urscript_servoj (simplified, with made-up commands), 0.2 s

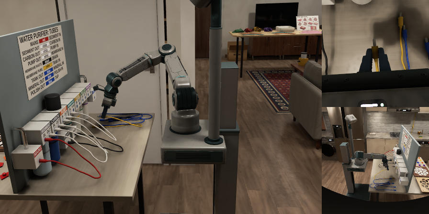R joints 78 62 82 121 -83 54 40, 529 -148 110, 35 2 -94, 7 -100 1, 13. Torso joints 555. Base. Camera 22 1564 768, 10 -94 -33, -100 -9 -4
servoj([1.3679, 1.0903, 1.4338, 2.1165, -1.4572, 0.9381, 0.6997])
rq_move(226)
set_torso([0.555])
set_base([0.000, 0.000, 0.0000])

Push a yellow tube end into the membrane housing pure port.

servoj([1.3117, 1.0234, 1.5037, 2.1352, -1.3994, 0.9801, 0.8098])
rq_move(255)
set_base([0.000, 0.000, 0.0001])
